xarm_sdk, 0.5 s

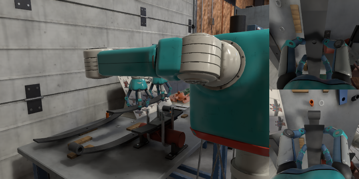R 488 -116 153, 2 -15 -99, -80 59 -11, 58, tips 0 -36 122, 36 0 122, 0 36 122, -36 0 122. L 463 71 144, 0 -1 -100, -61 -79 1, 58, tips 0 36 123, 36 0 122, 0 -36 123, -36 0 123. Base. Camera -201 705 381, 72 -67 -17, -68 -73 -3
right.set_servo_cartesian([487.9, -116.0, 152.9, -173.9, -6.2, -127.2])
right.set_gripper_position(390)
right.move_thumb(0.0, -35.7, 122.4)
right.move_index(36.2, 0.0, 122.4)
right.move_middle(0.0, 35.6, 122.4)
right.move_ring(-36.4, 0.0, 122.4)
left.set_servo_cartesian([463.1, 71.1, 144.4, 179.7, -0.2, -37.4])
left.set_gripper_position(393)
left.move_thumb(0.0, 35.8, 122.7)
left.move_index(35.8, 0.0, 122.5)
left.move_middle(0.0, -35.8, 122.6)
left.move_ring(-35.9, 0.0, 122.7)
base.move(0.0, 0.0, 0.0)

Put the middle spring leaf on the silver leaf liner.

right.set_servo_cartesian([397.7, -85.1, 202.8, -174.3, -6.4, -127.1])
right.set_gripper_position(291)
right.move_thumb(0.0, -14.1, 114.6)
right.move_index(5.0, 0.0, 109.9)
right.move_middle(0.0, 4.5, 109.9)
right.move_ring(-4.3, 0.0, 109.7)
left.set_servo_cartesian([372.6, 101.6, 197.0, 179.4, 0.3, -37.4])
left.set_gripper_position(291)
left.move_thumb(0.0, 11.2, 113.2)
left.move_index(1.9, 0.0, 107.1)
left.move_middle(0.0, -1.9, 107.1)
left.move_ring(-1.4, 0.0, 107.2)
